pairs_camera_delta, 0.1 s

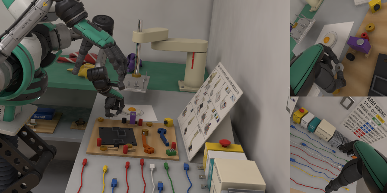R -117 -60 1215, -8 95 31, 99 9 -4, 96, tips 15 -12 123, 21 106 124, 4 106 125, -13 107 122, -28 104 102. L -126 82 1949, -9 95 31, -56 20 -80, 11, tips 18 -28 107, 18 -64 108, 7 -44 67, -10 -41 59, -21 -40 54. Base. Camera 713, 8 -95 -31

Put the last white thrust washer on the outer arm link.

R: position x=+0 y=+0 z=+0 | L: position x=+12 y=-25 z=+16 rotation rx=+0.1 ry=-1.0 rz=-0.3 grip=-11 thumb thumb_x=+0 thumb_y=-3 thumb_z=-2 index index_x=+1 index_y=+5 index_z=-2 middle middle_x=+0 middle_y=+0 middle_z=-2 ring ring_x=+0 ring_y=-1 ring_z=-2 little little_x=+0 little_y=+0 little_z=+0 | base forward=+0 left=+0 turn_left=+0.0
